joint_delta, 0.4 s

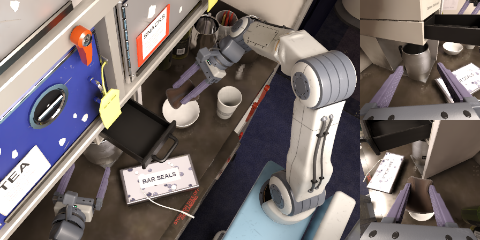R joints 36 16 114 49 65 58, 668 -264 197, 36 58 -73, 85 -53 1, 43. L joints 11 26 122 90 62 36, 734 56 183, 41 -82 -40, -89 -45 1, 80. Torso joints 905. Camera 420 212 1081, 21 -41 -89, -83 -55 6

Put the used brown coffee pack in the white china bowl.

R482538563514313544499
